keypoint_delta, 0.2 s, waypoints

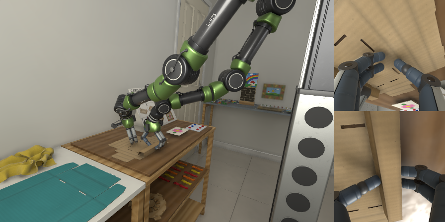R -43 394 890, 12 99 -7, 85 -14 -50, 28, tips 0 -22 127, 12 24 131, -12 24 131. L -157 380 951, 25 96 16, -33 -7 94, 16, tips 0 17 145, 12 -16 146, -12 -16 147. Base. Camera 1195, 1 22 98, 100 -6 0

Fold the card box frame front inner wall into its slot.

R502505499517499489491502505t500505499i500492496m500492496 L505516496501498510506500492t500501500i500482507m500501500
